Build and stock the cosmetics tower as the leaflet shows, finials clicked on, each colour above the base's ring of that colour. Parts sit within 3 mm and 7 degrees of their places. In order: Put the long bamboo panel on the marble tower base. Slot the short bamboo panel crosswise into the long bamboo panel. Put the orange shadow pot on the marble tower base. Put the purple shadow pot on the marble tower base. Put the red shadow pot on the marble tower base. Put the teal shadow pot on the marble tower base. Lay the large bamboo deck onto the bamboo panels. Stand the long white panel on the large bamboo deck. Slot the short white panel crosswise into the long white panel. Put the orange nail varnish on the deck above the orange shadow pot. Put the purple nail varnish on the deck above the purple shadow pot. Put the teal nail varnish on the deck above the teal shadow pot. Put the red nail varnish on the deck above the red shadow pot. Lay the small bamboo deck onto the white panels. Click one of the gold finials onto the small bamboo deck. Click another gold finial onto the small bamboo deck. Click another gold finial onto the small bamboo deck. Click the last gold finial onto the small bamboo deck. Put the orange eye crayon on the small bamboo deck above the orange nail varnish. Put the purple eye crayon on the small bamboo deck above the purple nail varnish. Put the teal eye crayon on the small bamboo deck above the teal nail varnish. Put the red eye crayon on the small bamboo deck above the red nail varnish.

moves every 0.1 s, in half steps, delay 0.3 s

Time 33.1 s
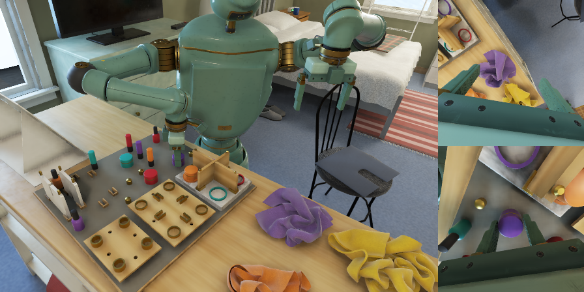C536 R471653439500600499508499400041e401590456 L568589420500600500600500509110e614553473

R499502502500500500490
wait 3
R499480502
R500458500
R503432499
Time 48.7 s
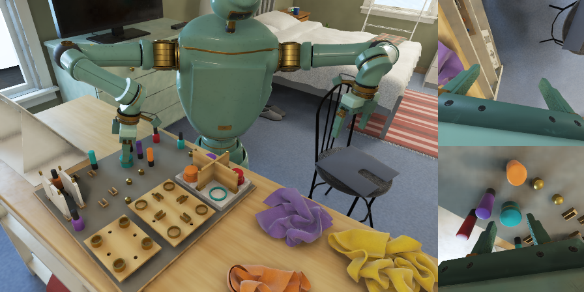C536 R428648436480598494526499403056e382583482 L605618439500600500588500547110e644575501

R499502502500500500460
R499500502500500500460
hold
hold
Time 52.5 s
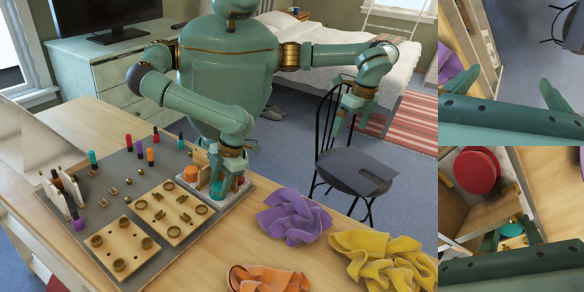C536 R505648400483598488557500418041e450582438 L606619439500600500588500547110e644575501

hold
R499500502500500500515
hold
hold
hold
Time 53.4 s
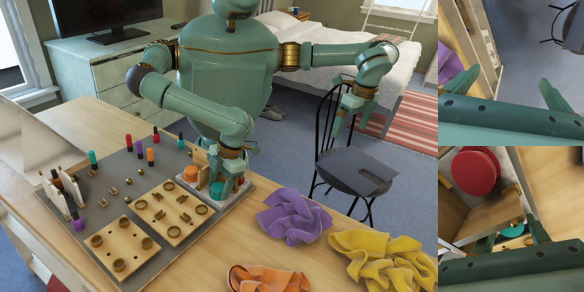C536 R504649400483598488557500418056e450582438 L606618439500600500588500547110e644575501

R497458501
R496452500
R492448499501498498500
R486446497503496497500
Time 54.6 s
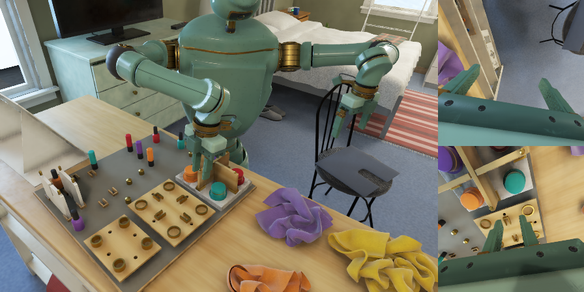C536 R491630395493600494567500426031e438571442 L605618439500600500588500547110e644575501

R471534493504492495500
R481534494
R488532497501498498500
R492530499
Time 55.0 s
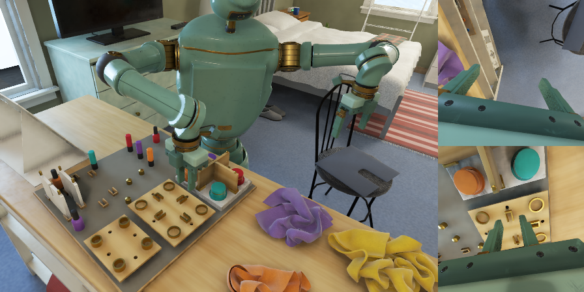C536 R482637392499600499574500432031e430577442 L606618439500600500588500547110e644575501

R496520500500498500500
hold
hold
hold
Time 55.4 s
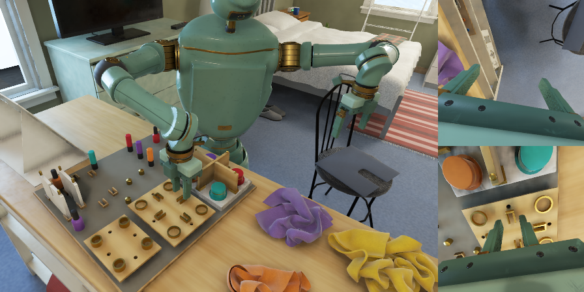C536 R479644392500600499575499434031e428581442 L606618439500600500588500547110e644575501

R500514500
R500526500
R500522500
R502510501
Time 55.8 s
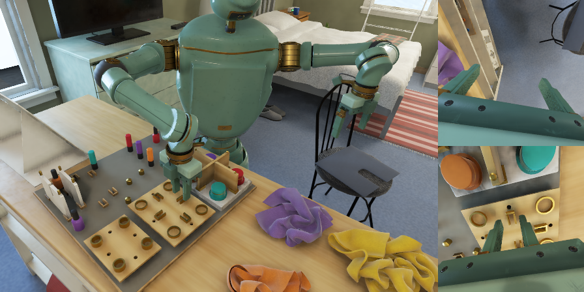C536 R479645392500600499575499434031e428582442 L606618439500600500588500547110e644575501

R501504503
R499502502501500498496
hold
R499502502500500500473
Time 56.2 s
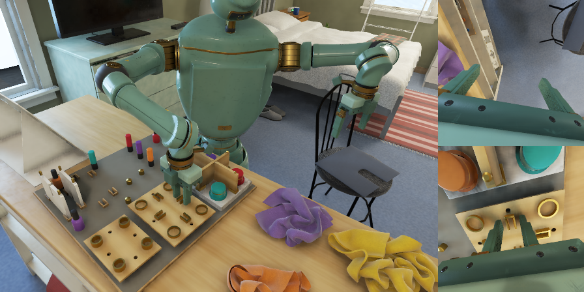C536 R480649392500600499575500434031e428584442 L606618439500600500588500547110e644575501

hold
R499502502
hold
hold
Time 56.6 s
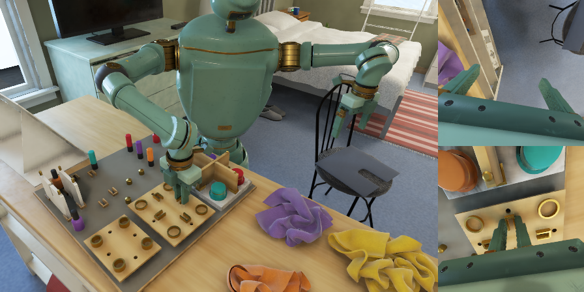C536 R479649392501600500575499434016e428584442 L605618439500600500588500547110e644575501

R499482502
R499458502
R505428504
R510412513
R523412529
R535422542
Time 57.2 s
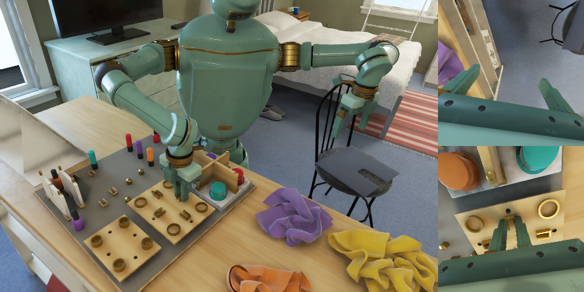C536 R479646392501600500575500434016e427582442 L605619439500600500588500547110e644575501

R549444556e507474505
R559464569
R563484573
R564494576
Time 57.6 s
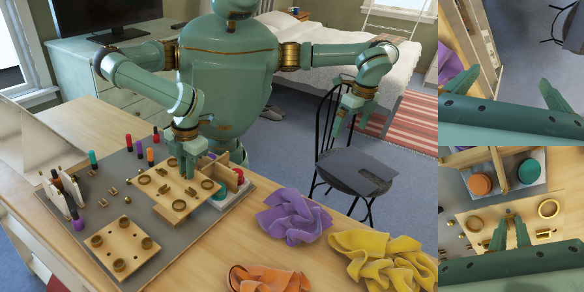C536 R484628397501600499575499434016e428572444 L605618439500600500588500547110e644575501

R564504576
R560508571
R546514557
R532518539
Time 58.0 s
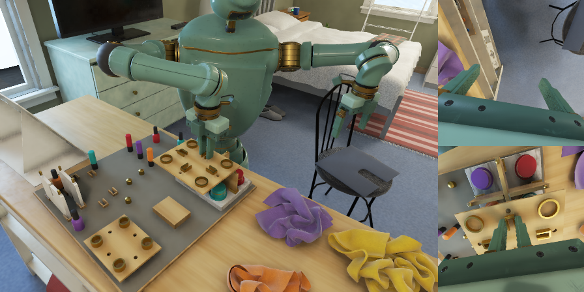C536 R497624412500600499575500434016e432570443 L606618439500600500588500547110e644574501

R516512519
hold
R499498502498500499500
hold
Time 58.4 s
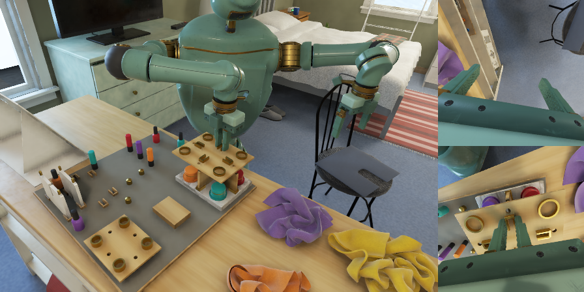C536 R507627424500600500575500434016e437572442 L606618439500600500588500547110e644574501

hold
R500510500
R500520500500500500500
R499518502
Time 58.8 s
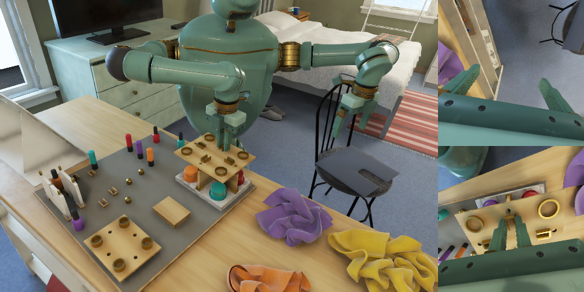C536 R508627425501600499575499434016e437572441 L605618439500600500588500547110e644574501

R499510502
R500506500
R500506500
hold
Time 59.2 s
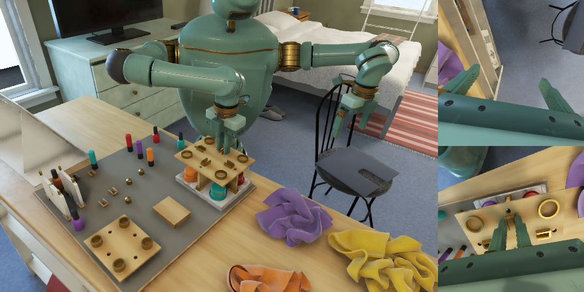C536 R508631425501600499575499434016e437574441 L606619439500600500588500547110e644574501

hold
R499500502500500500514
hold
hold
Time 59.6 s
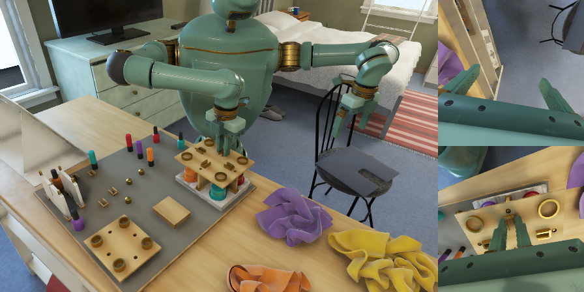C536 R508632425501600499575499434016e437575441 L606618439500600500588500547110e644574501

hold
R500496500
R500478500
R494460500500502500491
R468456489500514500500
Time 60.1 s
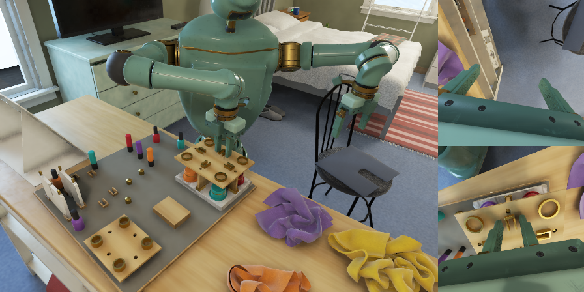C536 R508632425501600499575499434030e437575441 L606618439500600500588500547110e644574501

R436462476500526500500
R418474469500532500500
R411488469500536500500
R411494469499538502500
